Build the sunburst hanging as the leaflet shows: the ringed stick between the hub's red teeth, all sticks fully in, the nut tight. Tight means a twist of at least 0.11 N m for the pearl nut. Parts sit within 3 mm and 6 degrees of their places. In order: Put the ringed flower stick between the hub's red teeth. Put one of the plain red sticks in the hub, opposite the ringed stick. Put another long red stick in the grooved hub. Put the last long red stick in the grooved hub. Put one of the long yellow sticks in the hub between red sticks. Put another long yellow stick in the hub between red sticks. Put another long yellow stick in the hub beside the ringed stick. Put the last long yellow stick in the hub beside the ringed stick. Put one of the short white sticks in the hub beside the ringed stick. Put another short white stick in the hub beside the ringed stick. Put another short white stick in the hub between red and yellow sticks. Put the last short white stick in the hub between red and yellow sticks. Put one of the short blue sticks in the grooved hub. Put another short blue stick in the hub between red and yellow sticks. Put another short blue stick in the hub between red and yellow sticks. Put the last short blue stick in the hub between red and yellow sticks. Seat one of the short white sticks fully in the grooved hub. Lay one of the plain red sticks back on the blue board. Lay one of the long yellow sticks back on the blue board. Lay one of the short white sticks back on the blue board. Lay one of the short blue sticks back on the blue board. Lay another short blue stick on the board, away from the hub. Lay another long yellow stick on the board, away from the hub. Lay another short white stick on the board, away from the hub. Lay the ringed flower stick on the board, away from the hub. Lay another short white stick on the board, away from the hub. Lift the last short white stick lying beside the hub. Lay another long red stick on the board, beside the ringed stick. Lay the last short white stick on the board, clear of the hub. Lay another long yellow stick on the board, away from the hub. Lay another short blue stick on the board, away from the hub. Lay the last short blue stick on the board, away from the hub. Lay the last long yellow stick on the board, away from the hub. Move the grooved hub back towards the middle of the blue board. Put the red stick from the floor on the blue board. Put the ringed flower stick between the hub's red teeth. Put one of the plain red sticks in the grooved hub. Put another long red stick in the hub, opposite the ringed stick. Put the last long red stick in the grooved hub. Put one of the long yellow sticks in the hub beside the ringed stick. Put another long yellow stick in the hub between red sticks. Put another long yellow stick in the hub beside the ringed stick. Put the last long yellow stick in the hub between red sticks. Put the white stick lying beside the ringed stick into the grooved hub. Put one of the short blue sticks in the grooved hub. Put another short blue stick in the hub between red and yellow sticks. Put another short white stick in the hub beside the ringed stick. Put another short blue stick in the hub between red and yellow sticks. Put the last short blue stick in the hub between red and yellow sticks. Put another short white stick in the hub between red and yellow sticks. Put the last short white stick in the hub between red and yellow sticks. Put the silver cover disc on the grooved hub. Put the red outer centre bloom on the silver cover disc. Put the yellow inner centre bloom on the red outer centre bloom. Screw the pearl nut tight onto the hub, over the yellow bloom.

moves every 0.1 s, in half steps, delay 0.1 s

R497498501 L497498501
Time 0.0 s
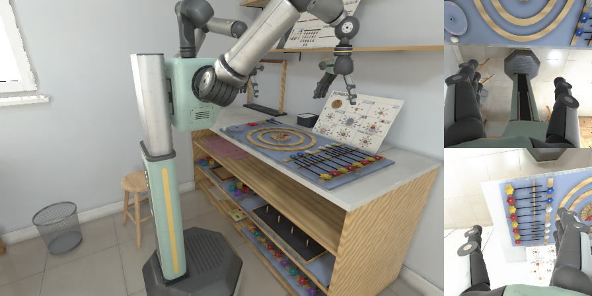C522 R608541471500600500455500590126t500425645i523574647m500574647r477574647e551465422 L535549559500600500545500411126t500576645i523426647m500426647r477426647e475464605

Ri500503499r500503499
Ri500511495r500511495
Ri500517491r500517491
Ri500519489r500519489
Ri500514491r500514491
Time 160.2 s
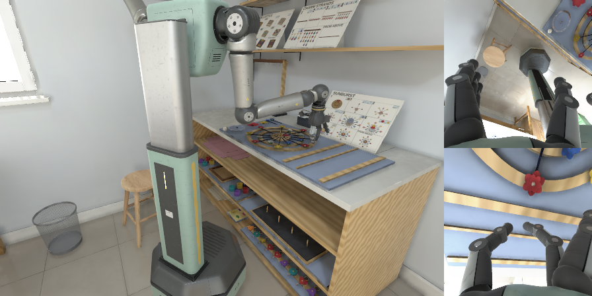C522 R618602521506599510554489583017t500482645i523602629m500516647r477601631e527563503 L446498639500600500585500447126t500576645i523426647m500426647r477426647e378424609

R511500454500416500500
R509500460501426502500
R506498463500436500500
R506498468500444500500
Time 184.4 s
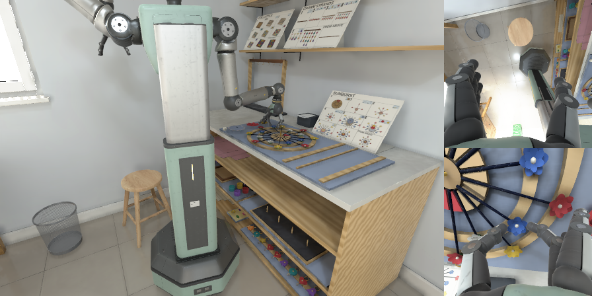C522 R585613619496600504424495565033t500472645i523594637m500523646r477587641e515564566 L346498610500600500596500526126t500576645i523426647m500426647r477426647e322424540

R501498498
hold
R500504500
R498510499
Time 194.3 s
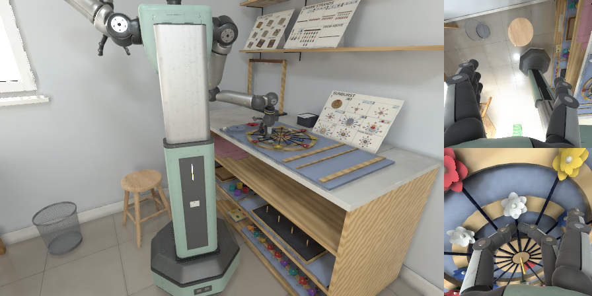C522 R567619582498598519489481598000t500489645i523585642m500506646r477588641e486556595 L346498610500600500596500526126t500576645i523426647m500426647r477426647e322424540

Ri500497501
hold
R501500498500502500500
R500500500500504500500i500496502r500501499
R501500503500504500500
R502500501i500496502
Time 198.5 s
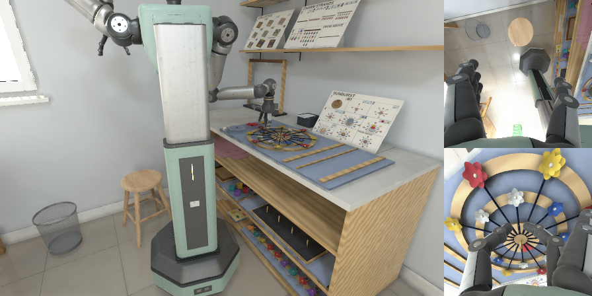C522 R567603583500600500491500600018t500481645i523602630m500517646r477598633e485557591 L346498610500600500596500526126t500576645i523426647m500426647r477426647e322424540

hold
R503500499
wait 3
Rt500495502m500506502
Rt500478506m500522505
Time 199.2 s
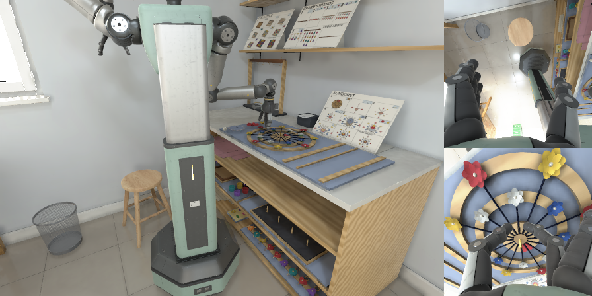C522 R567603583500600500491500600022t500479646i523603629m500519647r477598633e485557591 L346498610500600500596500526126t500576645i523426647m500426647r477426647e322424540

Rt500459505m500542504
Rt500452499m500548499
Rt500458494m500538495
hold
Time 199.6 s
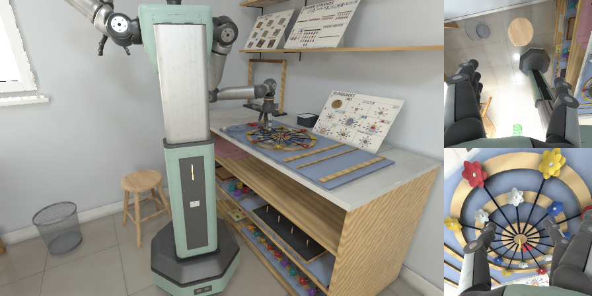C522 R567603583500600500491500600109t500437649i523603629m500565650r477598633e485557591 L346498610500600500596500526126t500576645i523426647m500426647r477426647e322424540

hold
Rt500494498
Rt500499499m500500499
Rt500504500m500496500
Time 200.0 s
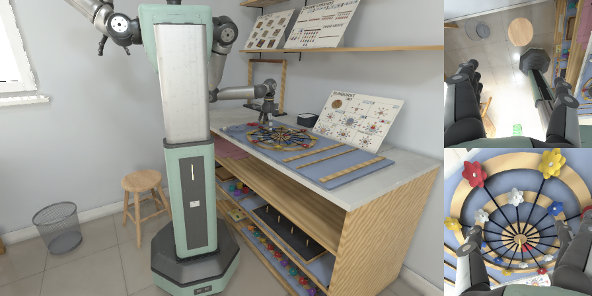C522 R567603583500600500491500600126t500426645i523603629m500572647r477598633e485557591 L346498610500600500596500526126t500576645i523426647m500426647r477426647e322424540

Rt500508500m500492500
Rt500510500m500490500
Rt500511500m500489500
Rt500509500m500489500
Rt500507500m500489500
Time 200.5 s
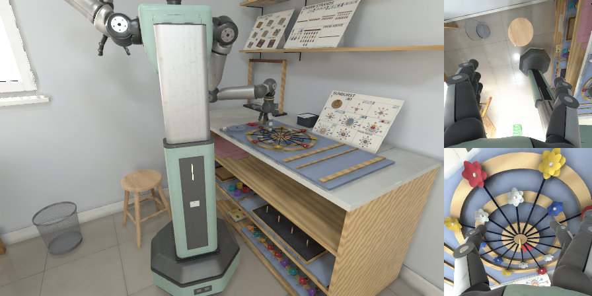C522 R567603583500600500491500600106t500436645i523603629m500560647r477598633e485557591 L346498610500600500596500526126t500576645i523426647m500426647r477426647e322424540

Rt500506500m500489500
Rt500506499m500489500
Rt500507499m500488495
Rt500508499m500488491
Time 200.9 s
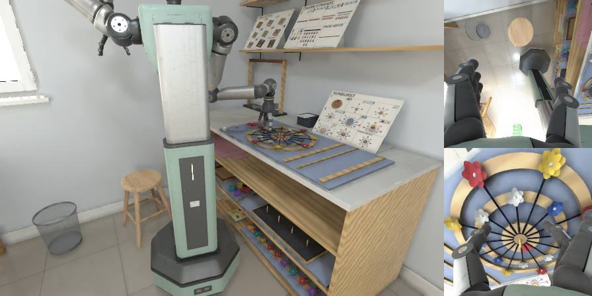C522 R567603583500600500491500600086t500444645i523603629m500547647r477598633e485557591 L346498610500600500596500526126t500576645i523426647m500426647r477426647e322424540

Rt500508499m500489487
Rt500509499m500490488
Rt500509495m500490492
Rt500510492m500490496
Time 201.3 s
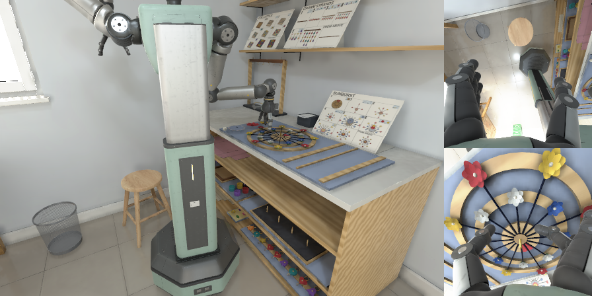C522 R567603583500600500491500600059t500454644i523603629m500531632r477598633e485557591 L346498610500600500596500526126t500576645i523426647m500426647r477426647e322424540

Rt500510489m500490499
Rt500510488m500495500
Rt500510491m500495500
Rt500509495m500497500
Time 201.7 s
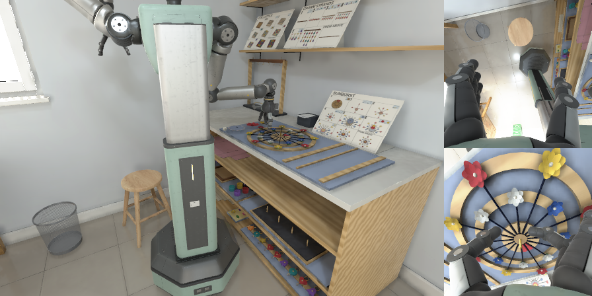C522 R567603583500600500491500600039t500466632i523603629m500523631r477598633e485557591 L346498610500600500596500526126t500576645i523426647m500426647r477426647e322424540

Rt500507498m500497500
Rt500506500
Rt500507501
Rt500502500i500499501m500498499r500504497
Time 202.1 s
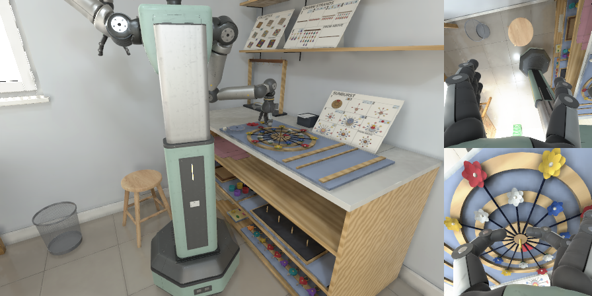C522 R567603583500600500491500600027t500475629i523603629m500520631r477598633e485557591 L346498610500600500596500526126t500576645i523426647m500426647r477426647e322424540

Rm500500499r500504496
Rt500502500m500500499
Rt500501500m500499500r500502498
Rt500503499i500497503m500495499r500498502
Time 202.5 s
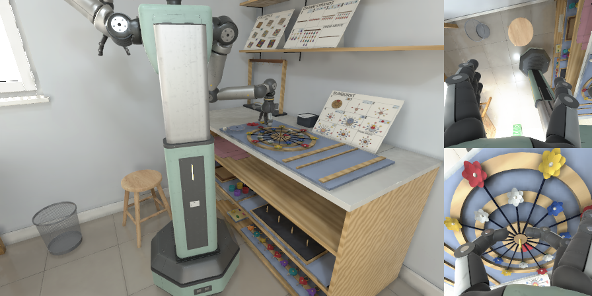C522 R567603583500600500491500600025t500476629i523602630m500519630r477602630e485557591 L346498610500600500596500526126t500576645i523426647m500426647r477426647e322424540

Rt500502500i500501499m500500501r500501500
Rt500502500i500501499
Rm500503501e502498507
Ri500502498r500501499e507496515
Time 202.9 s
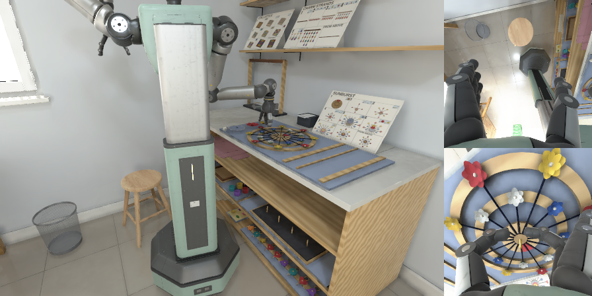C522 R567603583500600500491500600022t500478629i523601631m500518630r477602630e485557592 L346498610500600500596500526126t500576645i523426647m500426647r477426647e322424540

Re510494523
Re513494527
R497500503e507494522
R488500515500496500500e490494509
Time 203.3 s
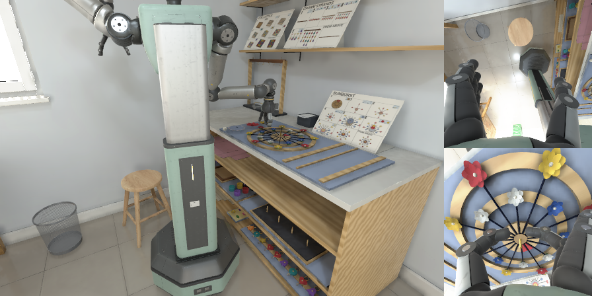C522 R567603583500600500491500600023t500478629i523601631m500519631r477601630e487556597 L346498610500600500596500526126t500576645i523426647m500426647r477426647e322424540

R472500534500492500500e471492502
R452500559500486500500e459482517
R436500578500482500500e456470537
R439500577502482501500e464466540
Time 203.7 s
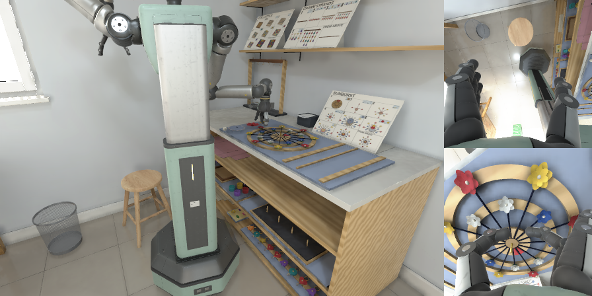C522 R559603593500600500483500599023t500478629i523601631m500519631r477601630e479552601 L346498610500600501596500526126t500576645i523426647m500426647r477426647e322424540

R466500545501490503500e480480524
Re496492511
R501500496
hold
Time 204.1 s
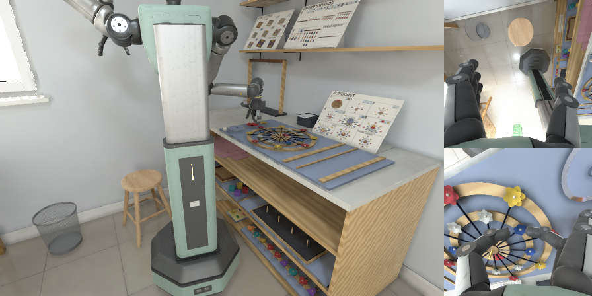C522 R552603602500600500477500597023t500478629i523601631m500519631r477601630e477549604 L346499610500600500596500526126t500576645i523426647m500426647r477426647e322424539

R501500498500500500500
hold
hold
hold
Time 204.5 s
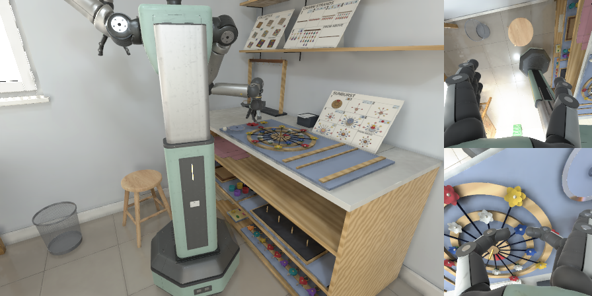C522 R552603602500600500477500597023t500478629i523601631m500519631r477601630e477549604 L346498610500600500596500526126t500576645i523426647m500426647r477426647e322424540

R503500497
hold
hold
hold
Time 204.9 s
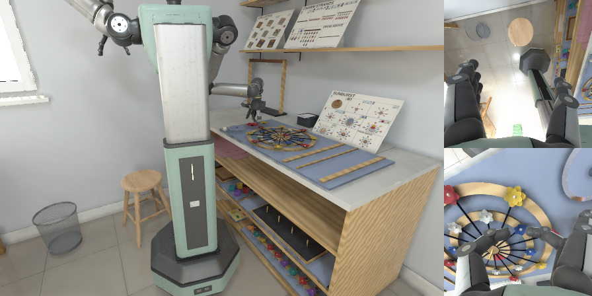C522 R552603602500600500477500597023t500478629i523601631m500519631r477601630e477549604 L346498610500600500596500526126t500576645i523426647m500426647r477426647e322424540

hold
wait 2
R503500497501502503500
R506500496501506503500
R506502496501508503500e501506492
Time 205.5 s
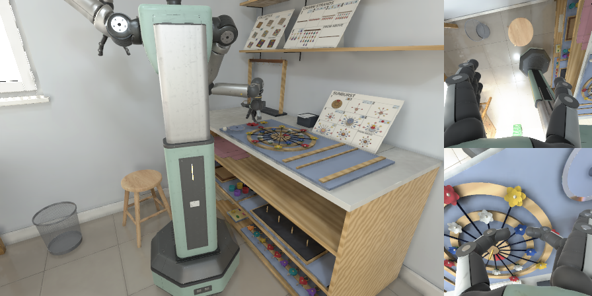C522 R553603601499600500479499598023t500478629i523601631m500519631r477601630e478549605 L346498610500600500596500526126t500576645i523426647m500426647r477426647e322424540

R507502494500508504500e501508485
R507502492500512504500e504508489
R512502492500514504500e506508489
R512502492502516505500e507510488
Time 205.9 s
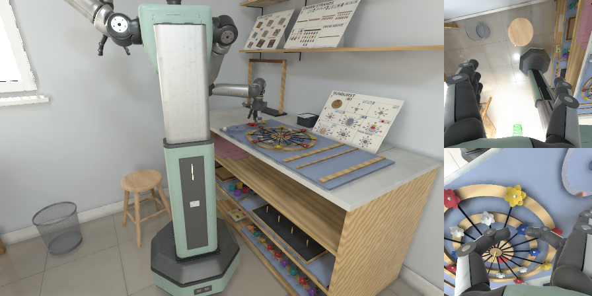C522 R554604600496600501486499599023t500478629i523601631m500519631r477601630e479551602 L346498610500600500596500526126t500576645i523426647m500426647r477426647e322424540

R512502492502518507500e508510486
R512504490502520507500e508510484
R512506490502520507500e509510482
R515506489501522509500e510512480
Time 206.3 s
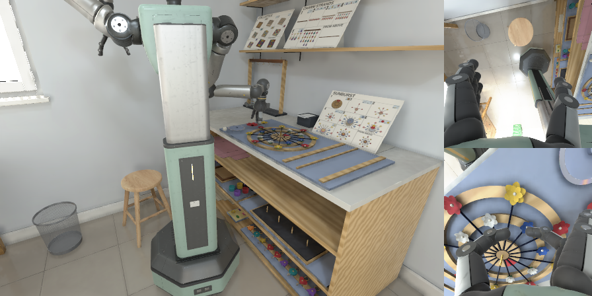C522 R556604599491600503500497600023t500478629i523601631m500519631r477601630e481553599 L346498610500600500596500526126t500576645i523426647m500426647r477426647e322424540

R516504487503526510500e512514479
R516504487503528510500e512512479
R518504487503528510500e513512477
R518504486503530510500e514514475
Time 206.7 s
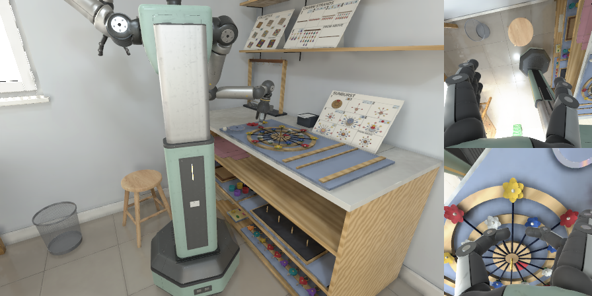C522 R559606597484599507520496598023t500478629i523601631m500519631r477601630e484556595 L346498610500600500596500526126t500576645i523426647m500426647r477426647e322424540

R518506486503532510500e514514473
R518506486503532510500e515512471
R522506483502532507500e516512470
R527506478500526504500e517516460
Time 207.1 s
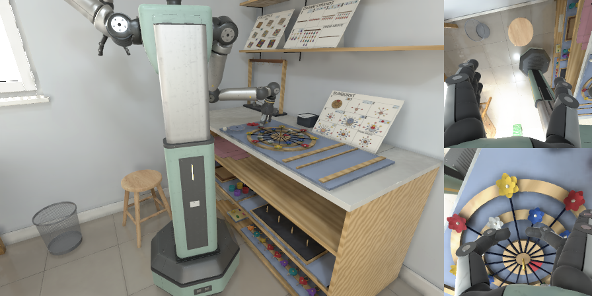C522 R563607594479597513543497590023t500478629i523601631m500519631r477601630e487559589 L346498610500600500596500526126t500576645i523426647m500426647r477426647e322424540

R538506467499502497500e523520440
R549506455493462485500e524520419
R553508450488424476500e522516408
R550508453482398474500e520512403
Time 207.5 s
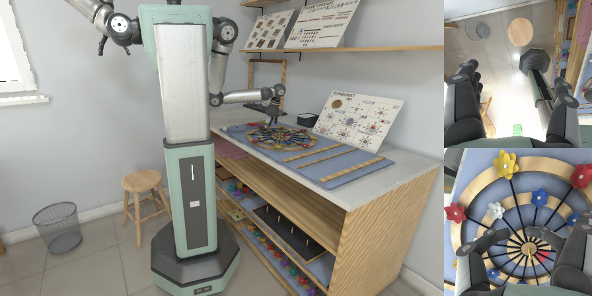C522 R573609585486599505523499597023t500478629i523601631m500519631r477601630e493563573 L346498610500600500596500526126t500576645i523426647m500426647r477426647e322424540

R546510462479376477500e520506403
R538514478477360483500
R526518499478360490500
R511522515482368497500
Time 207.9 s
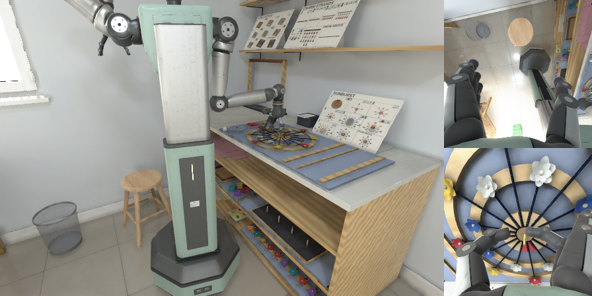C522 R581611579505599485441515579023t500478629i523601631m500519631r477601630e497563553 L346498610500600500596500526126t500576645i523426647m500426647r477426647e322424540

R498524523484376503500e512494457
R483526528487380506500e510492463
R465524536487380506500i500502499e513490456
R455504558493398502500i500503497e517490449
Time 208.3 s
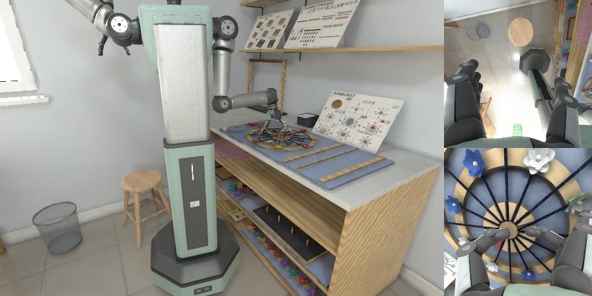C522 R580616584519597484402519497023t500478629i523601631m500519631r477602630e500561542 L346498610500600500596500526126t500576645i523426647m500426647r477426647e322424540

R458474589505446491500i500502498e524490460
R464450606521504484500i500501499e526492478
R461448609533540487500e523496490
R450454603539556493500e523498491
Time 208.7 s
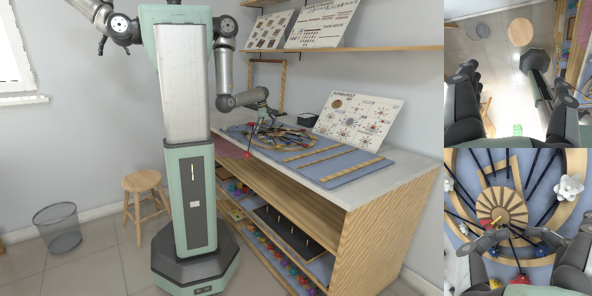C522 R569609608532595499407530478023t500479629i523603629m500519631r477602630e506559535 L346498610500600500596500527126t500576645i523426647m500426647r477426647e322424540

R437460587538560502500e523496491
R427464575538558508500e523494491
R423472561534554511500e522496493
R428484548527552514500e519500501
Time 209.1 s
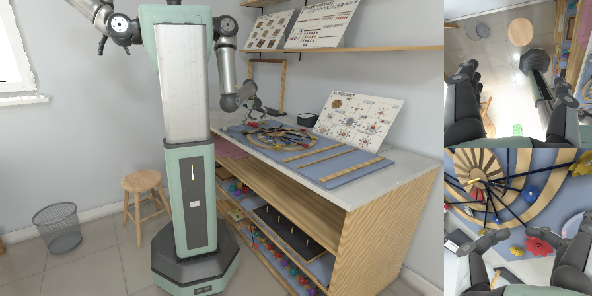C522 R553601625530595511407526527023t500479629i523603629m500519631r477602630e512558533 L346498610500600500596500526126t500576645i523426647m500426647r477426647e322424540

R440496535517546517500e514502509
R450508526510538519500e508504518
R461514519504534517500e507508522
R466516515501532515500e505508526
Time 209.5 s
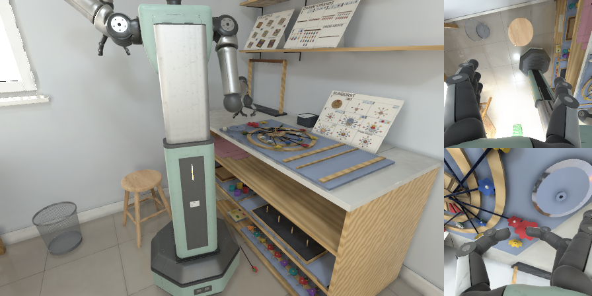C522 R542602631522597511417512554023t500479629i523603629m500519631r477602630e515559536 L346498610500600500596500526126t500576645i523426647m500426647r477426647e322424540

R472516513499528515500e505506527
R472518511497526514500e505506526
R473516509497524514500e506506524
R474514507498522512500e507506522
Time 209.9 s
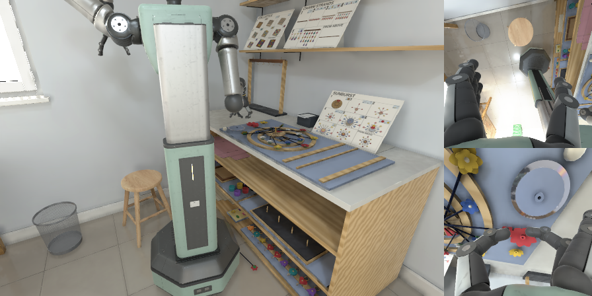C522 R535605634513599506430505571023t500479629i523603629m500519631r477602630e516560542 L346498610500600500596500526126t500576645i523426647m500426647r477426647e322424540

R475512503498520510500e507506520
R477510504498518510500e506504519
R480510503496516509500e504502519
R482510502497516507500e504502517
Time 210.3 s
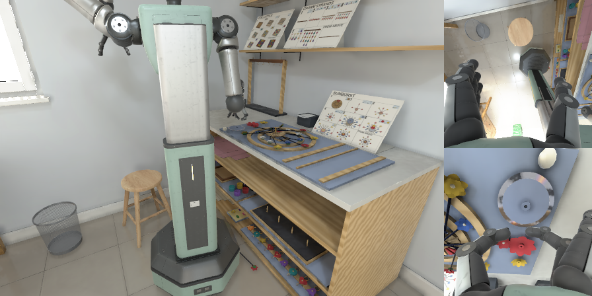C522 R529608635506600503441501580023t500479629i523603629m500519631r477602630e517561546 L346498610500600500596500526126t500576645i523426647m500426647r477426647e322424540

R485508501498514506500e505504515
R487504501498510506500e504502512
R487502499498508506500e502502511
R492504499499506504500e501502509
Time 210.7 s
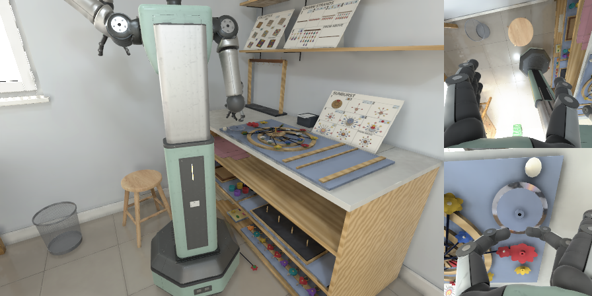C522 R526610636501600501448500586023t500479629i523603629m500519631r477602630e518562548 L346498610500600500596500526126t500576645i523426647m500426647r477426647e322424540

R496504499499504502500
R498500499
R498500499500502500500
R501500498
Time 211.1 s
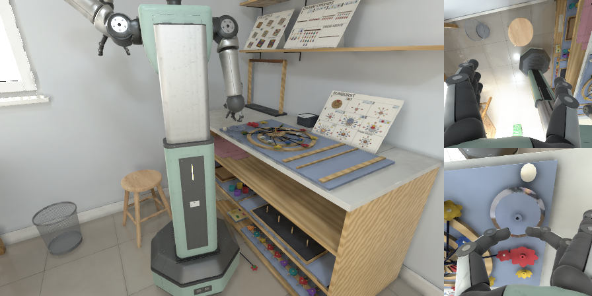C522 R524610636500600500451500587023t500479629i523603629m500519631r477602630e518562549 L346498610500600500596500526126t500576645i523426647m500426647r477426647e322424540

hold
hold
hold
hold
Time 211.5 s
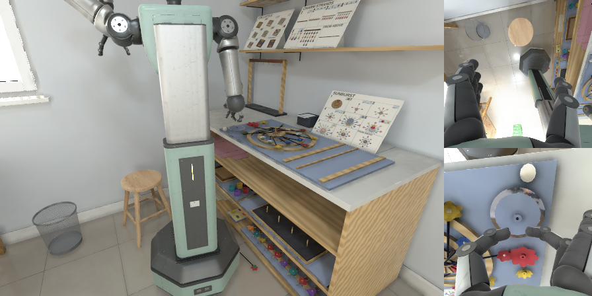C522 R524610636500600500451500587023t500479629i523603629m500519631r477602630e518562549 L346498610500600500596500526126t500576645i523426647m500426647r477426647e322424540

hold
hold
hold
hold
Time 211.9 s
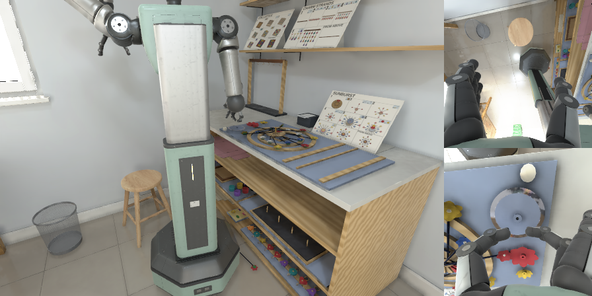C522 R524610636500600500451500587023t500479629i523603629m500519631r477602630e518562549 L346498610500600500596500526126t500576645i523426647m500426647r477426647e322424540

hold
hold
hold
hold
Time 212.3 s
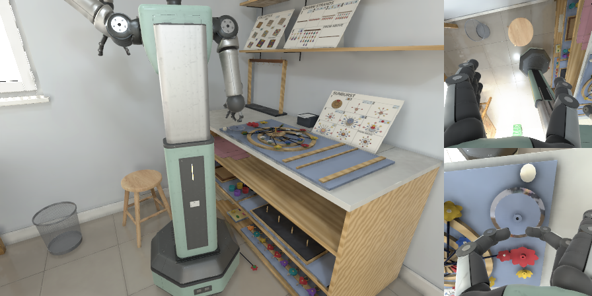C522 R524611636500600500451500587023t500479629i523603629m500519631r477602630e518562549 L346498610500600500596500526126t500576645i523426647m500426647r477426647e322424540

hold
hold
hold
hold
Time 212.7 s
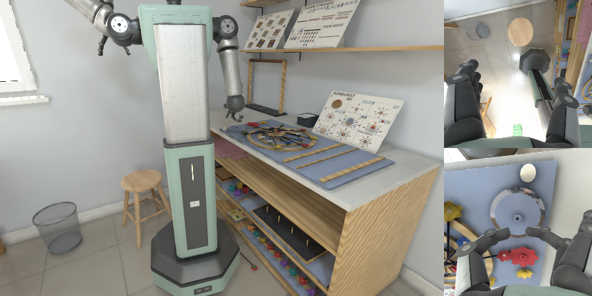C522 R524610636500600500451500587023t500479629i523603629m500519631r477602630e518562549 L346498610500600500596500526126t500576645i523426647m500426647r477426647e322424540

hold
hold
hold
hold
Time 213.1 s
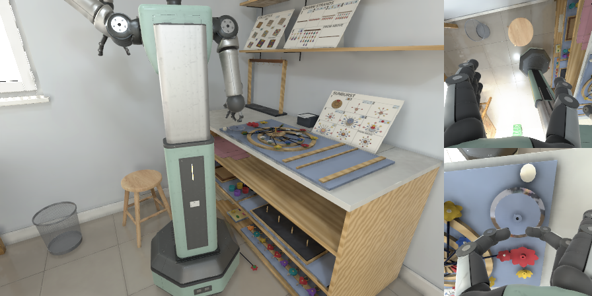C522 R524610636500600500451500587023t500479629i523603629m500519631r477602630e518562549 L346498610500600500596500526126t500576645i523426647m500426647r477426647e322424540

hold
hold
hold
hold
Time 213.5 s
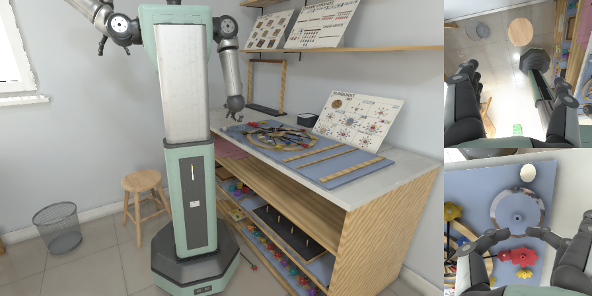C522 R524610636500600500451500587023t500479629i523603629m500519631r477602630e518562549 L346498610500600500596500526126t500576645i523426647m500426647r477426647e322424540

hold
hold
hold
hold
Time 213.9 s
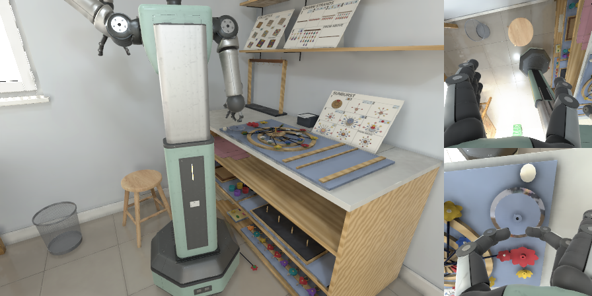C522 R524610636500600500451500587023t500479629i523603629m500519631r477602630e518562549 L346498610500600500596500526126t500576645i523426647m500426647r477426647e322424540

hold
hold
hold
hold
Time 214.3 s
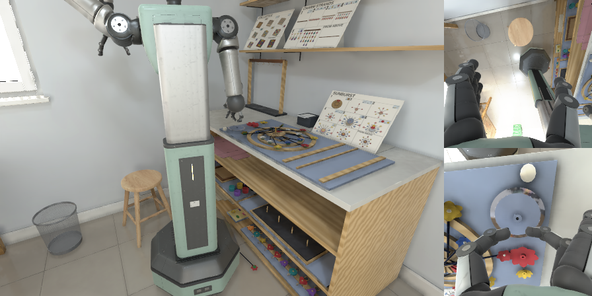C522 R524610636500600500451500587023t500479629i523603629m500519631r477602630e518562549 L346498610500600500596500526126t500576645i523426647m500426647r477426647e322424540

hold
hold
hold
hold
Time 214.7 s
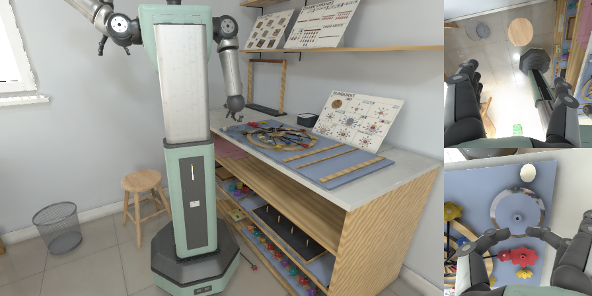C522 R524610636500600500451500587023t500479629i523603629m500519631r477602630e518562549 L346498610500600500596500526126t500576645i523426647m500426647r477426647e322424540

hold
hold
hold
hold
